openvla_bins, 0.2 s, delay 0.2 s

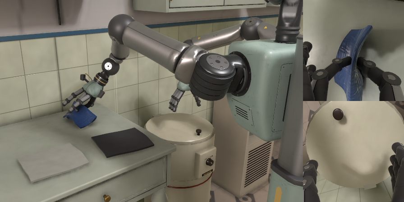R 173 22 1520, 0 94 34, -93 13 -34, 126, tips 0 -75 145, 23 74 147, 0 74 147, -23 74 147. L -316 35 1327, -60 79 14, 42 16 89, 5, tips 0 13 144, 23 -78 145, 0 -9 146, -23 -78 145. Camera 1393, 0 -94 -34

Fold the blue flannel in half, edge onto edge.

128 128 128 128 128 128 255 128 128 128 128 128 128 128 128 128 128 128 128 128 128 128 128 128 128 0 128 128 128 128 128 128 128 128 128 128 128 128
